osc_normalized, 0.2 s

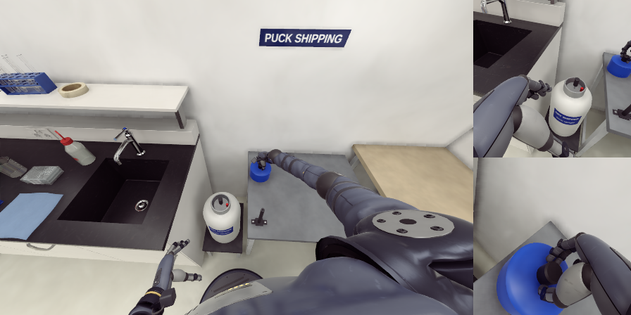R 632 -387 531, 0 0 -100, 99 -15 0, 39, tips 15 20 124, 24 74 125, 6 73 125, -10 40 66, -21 39 60. L 262 81 672, 11 -63 -77, -98 -18 0, 96, tips 15 12 123, 21 -106 124, 4 -106 125, -13 -107 122, -28 -104 102. Base. Head -21 49. Camera 123 -28 1297, 61 -24 -75, -36 -93 0

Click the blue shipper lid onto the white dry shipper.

[0.000, 0.000, 0.000, 0.000, 0.000, 0.000, 0.37, 0.001, -0.039, 0.002, 0.000, 0.042, 0.001, 0.000, 0.039, 0.001, 0.000, 0.000, 0.000, 0.000, 0.000, 0.000, 0.000, 0.000, 0.000, 0.000, 0.000, 0.000, -1.00, 0.000, 0.000, 0.000, 0.000, 0.000, 0.000, 0.000, 0.000, 0.000, 0.000, 0.000, 0.000, 0.000, 0.000, 0.000, 0.000, 0.000, 0.000, 0.000, 0.000]
